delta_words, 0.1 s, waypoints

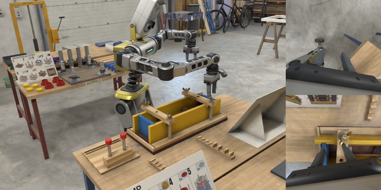R 377 612 1440, 2 100 -2, -66 0 -75, 53. L 346 573 1983, 0 100 0, 81 0 -58, 50. Base. Camera 1604, -2 39 92, 100 5 0

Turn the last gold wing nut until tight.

R right 29 up 1 near 10 ccw 2 close 1 L right 0 tipaway 0 B500500500
